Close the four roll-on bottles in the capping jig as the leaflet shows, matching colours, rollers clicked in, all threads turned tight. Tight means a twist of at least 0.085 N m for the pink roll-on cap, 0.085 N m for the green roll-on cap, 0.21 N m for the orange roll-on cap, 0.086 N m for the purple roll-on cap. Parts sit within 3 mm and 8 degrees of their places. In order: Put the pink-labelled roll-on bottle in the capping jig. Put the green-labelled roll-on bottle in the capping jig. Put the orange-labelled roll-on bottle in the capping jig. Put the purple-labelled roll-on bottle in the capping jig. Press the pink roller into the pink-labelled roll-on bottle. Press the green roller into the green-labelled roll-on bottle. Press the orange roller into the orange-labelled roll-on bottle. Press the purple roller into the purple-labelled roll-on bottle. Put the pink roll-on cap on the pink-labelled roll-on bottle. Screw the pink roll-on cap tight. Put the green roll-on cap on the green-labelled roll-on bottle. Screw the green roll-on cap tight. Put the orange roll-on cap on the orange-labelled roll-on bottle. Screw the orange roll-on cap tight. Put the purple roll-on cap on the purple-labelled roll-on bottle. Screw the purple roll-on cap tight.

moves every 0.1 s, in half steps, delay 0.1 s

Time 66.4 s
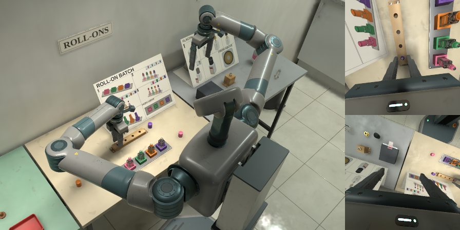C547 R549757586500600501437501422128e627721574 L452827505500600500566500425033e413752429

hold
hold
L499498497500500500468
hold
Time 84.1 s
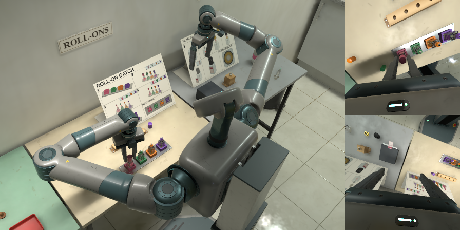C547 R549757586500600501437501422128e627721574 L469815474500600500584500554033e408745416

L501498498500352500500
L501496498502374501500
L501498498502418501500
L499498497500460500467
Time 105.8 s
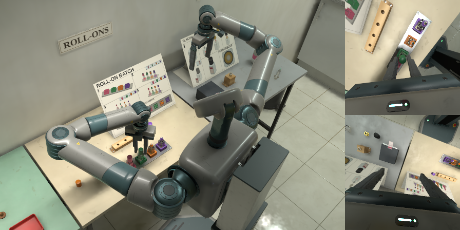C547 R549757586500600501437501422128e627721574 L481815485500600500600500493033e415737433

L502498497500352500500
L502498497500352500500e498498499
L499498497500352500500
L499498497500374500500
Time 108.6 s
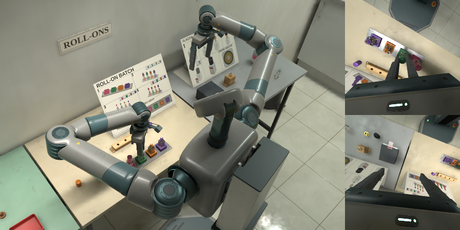C547 R549757586500600501437500422128e627721574 L481815485500600500468500405023e415737433

L499502497500648500500
L499502497500648500500e500498500
L499502497502626501500
L499502497501582503500
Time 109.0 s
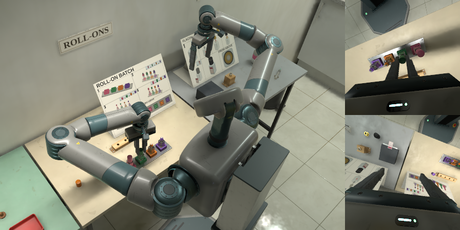C547 R549757585500600501437501422128e627720574 L481815485501600500408501462023e415737433

hold
hold
hold
L499500497500500500500
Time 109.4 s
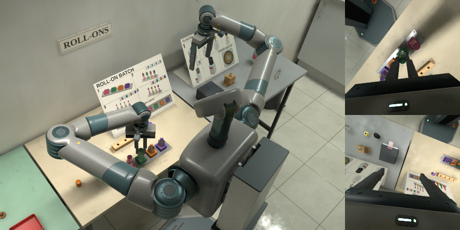C547 R549757586500600501437501422128e627721574 L481815485500600500400500496023e415736433

hold
hold
L499500497500498500510
hold
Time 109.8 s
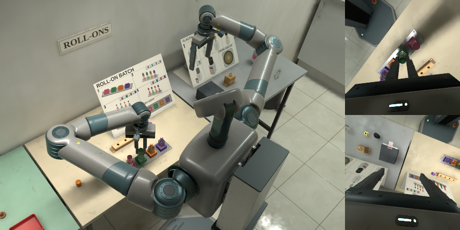C547 R549757586500600501437501422128e627721574 L481815485500600500400500497023e415736433

hold
hold
L502498497502494501500
L502498497502458501500
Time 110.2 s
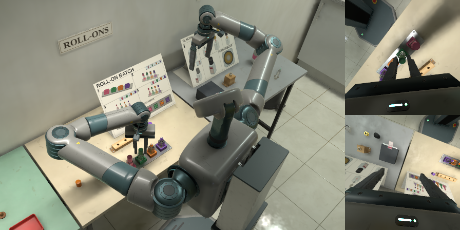C547 R549757586500600501437501422128e627721574 L481815485501600500400501496033e415737433

L501498498500412500500
L501498498500376500500
L501500498500358500500
L501500498500354500500e501500503
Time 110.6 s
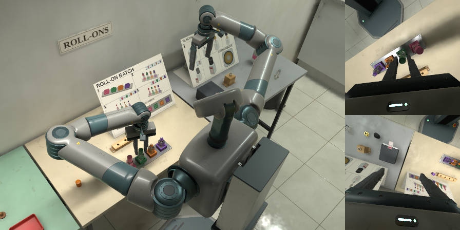C547 R549757586500600501437501422128e627721574 L481815485500600500409500459033e415737433

L499498497500352500500
L499498497500352500500
L499498497500352500500
L501498498501352498500e497502496
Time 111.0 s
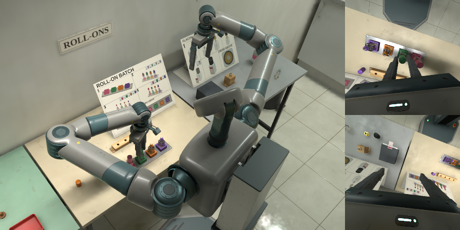C547 R549757586500600501437500422128e627720574 L481815485500600500471500404033e415737433

L501498498501352498500
L501498498500352500500
L500498496500352500500
L502498497500352500500e500498500
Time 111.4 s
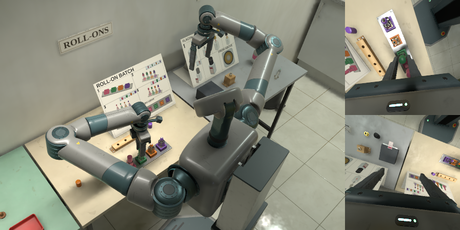C547 R549757586500600500437501422128e627720574 L481815485500600500553500415033e415737433

L501498498502352501500
L501498498500354500500
L499498497500354500500
L499498497500352500500
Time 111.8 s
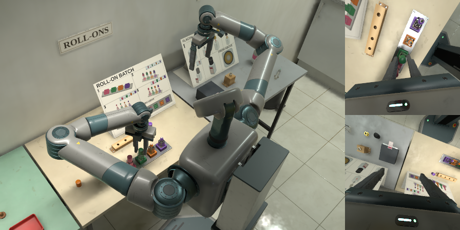C547 R549757586500600501437501422128e627721574 L481815485500600500599500483033e415737433

L499498497500352500500e500498500
L502498497500352500500
L502498497500352500500
L502500497500358500500
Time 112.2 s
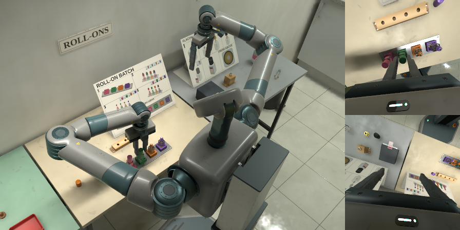C547 R549757586500600501437501422128e627721574 L481815485500600500578500563033e415737433

L501500498500394500500
L499498497500440500467
hold
hold
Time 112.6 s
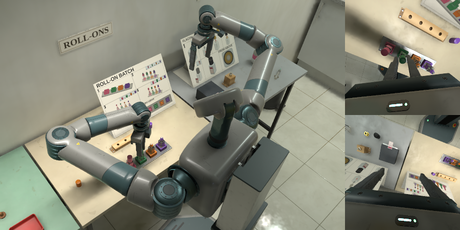C547 R549757586500600501437501422128e627721574 L481815485500600500523500597023e415738433

hold
L501498498500506500500
L501498498500544500500
L501500498502590501500e503498504
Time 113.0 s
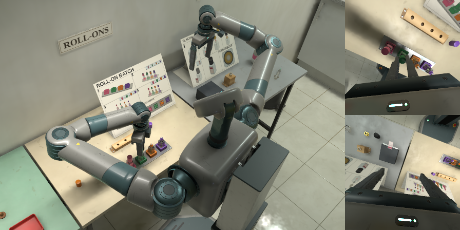C547 R549757586500600501437501422128e627721574 L481815485500600500521500598023e415738433

L499500497502626501500
L499500497502640501500
L499500497500646500500
L499500497500648500500e500500500
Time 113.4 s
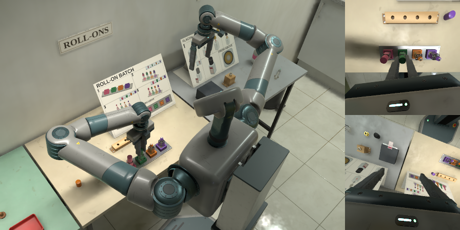C547 R549757586500600501437500422128e627720574 L481815485500600500572500569023e415738433

L501500498500648500500
L501500498500648500500
L501500498500648500500e503498504
L499500497500648500500
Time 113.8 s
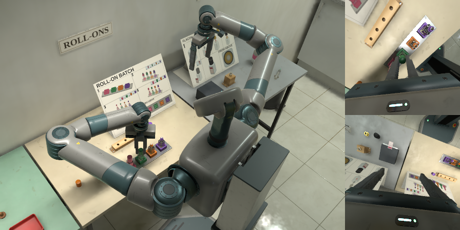C547 R549757586500600501437501422128e627720574 L481815485500600500600500491023e415738433

L499500497500648500500
L500500496500648500500
L500500496500648500500e500496500
L500500496500648500500
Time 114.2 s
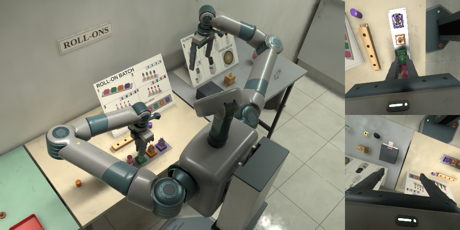C547 R549757586500600501437500422128e627721574 L481815485500600500559500419023e415737433

L499500497500648500500
L499500497500648500500
L499500497500648500500
L499500497499648502500e501498503
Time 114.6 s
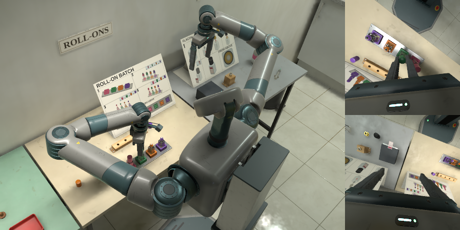C547 R549757586500600501437501422128e627720574 L481816485500600500478500402023e415737433

L500500496499648502500
L500500496499648502500
L499500497499650502500
L502500497500650500500e503498504
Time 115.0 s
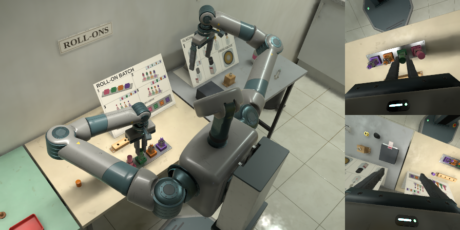C547 R549757586500600500437500422128e627721574 L481816485500600500413500451023e415737433

L499500497500648500500
L500500496502612501500
L500500496502568501500
hold
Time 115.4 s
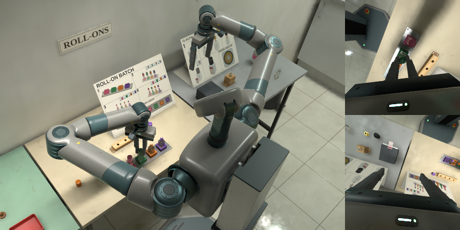C547 R549757586500600501437501422128e627721574 L481816485500600500404500529023e415737433

L501500498
hold
hold
L501500498500502500513
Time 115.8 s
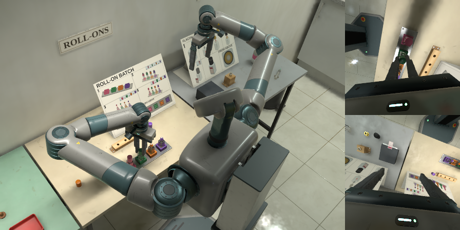C547 R549757585500600501437501422128e627721574 L481816485500600500408500540023e415737433

hold
hold
hold
hold
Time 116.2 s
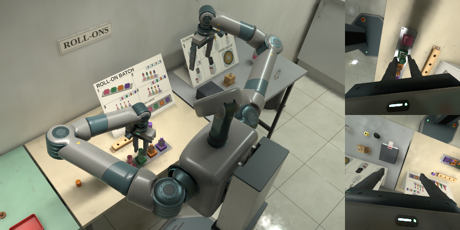C547 R549757586500600500437500422128e627721574 L481816485500600500408500540036e415737433

hold
L497472496
L490450492500496500503
L459444475500484500500
L424454455500472500500e464466409
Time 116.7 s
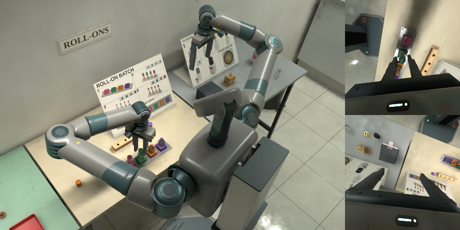C547 R549757586500600500437500422128e627721574 L481813485500600500408500540039e415735432

L394474439500462500500
L381486434500458500503
L378494432500458500500
L378498432500458500500
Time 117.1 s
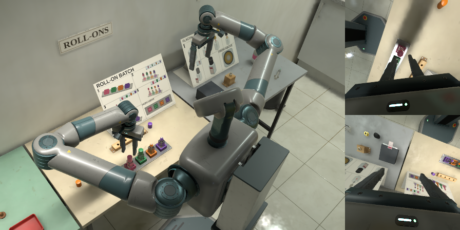C547 R549757585500600501437500422128e627721574 L466807477500600501403500522042e408731415

L378498432500458500500e480506368
L379500430499458502503e487502371
L379498430499460502500
L379500430499460502500
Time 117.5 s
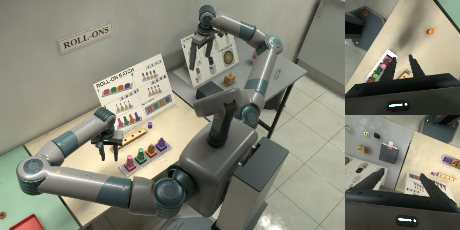C547 R549757586500600500437500422128e627721574 L446807466500600501400500498045e404732391

L378506432500458500500
L383518435500458500503
L395546442500458500500
L414572452499460502500e505536446
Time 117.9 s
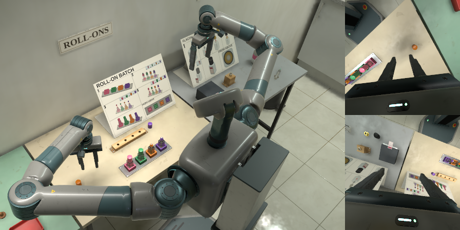C547 R549757585500600501437500422128e627721574 L426808455501600501403501475048e404734372

L445582467499470502500e503536474
L470574481499482502500
L489548491
L497522496501496503500
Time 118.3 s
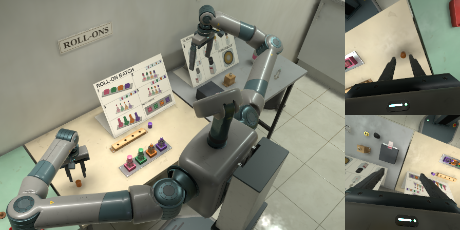C547 R549757585500600501437501422128e627721574 L414820449501600500410501457048e405740365

L501506498
hold
hold
hold
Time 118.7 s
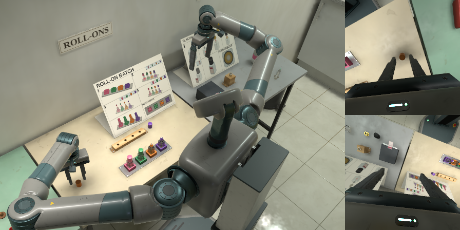C547 R549757585500600501437501422128e627721574 L414823449500600500410500455048e405742365

hold
hold
L500498500
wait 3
L501518498
L501534498
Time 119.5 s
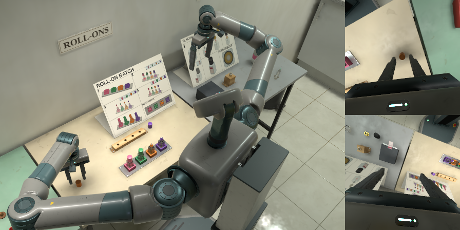C547 R549757585500600501437501422128e627721574 L414823449500600500410500456048e405742365

L501544498
L501540498
L501526498
hold
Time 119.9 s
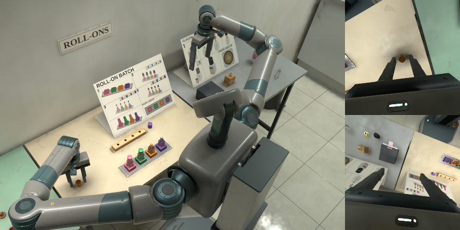C547 R549757585500600501437501422128e627721574 L413830449500600500410500456048e405745366

hold
hold
L501498498500500500460
L501498498500500500460
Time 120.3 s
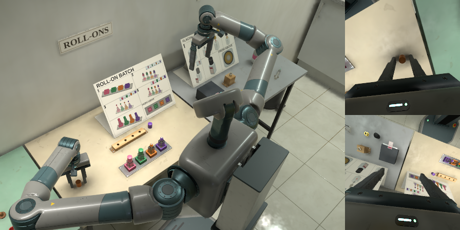C547 R549757585500600501437501422128e627721574 L414831449500600500410500456046e405746366

L501498498500500500470
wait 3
L501470498500480500500
L503440499500456500500
L515406506500422500500e500454504
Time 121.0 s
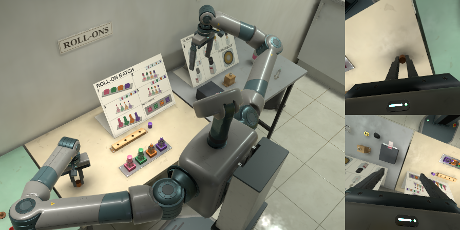C547 R549757585500600501437501422128e627721574 L414830449500600500411500454023e405745366

L529390514501396498500e499444513
L552398526501384498500
L570420539501382498500
L586446548498386499500
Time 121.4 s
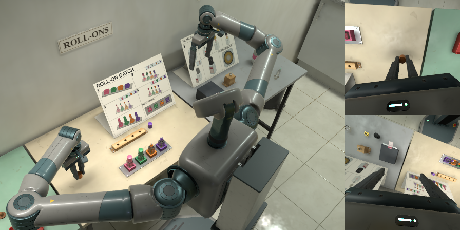C547 R549757585500600501437501422128e627721574 L417814451500600501446500416023e405737367

L593466552498388499500
L596480553501390498500e498476590
L598488554501392498500
L599490553501392498500
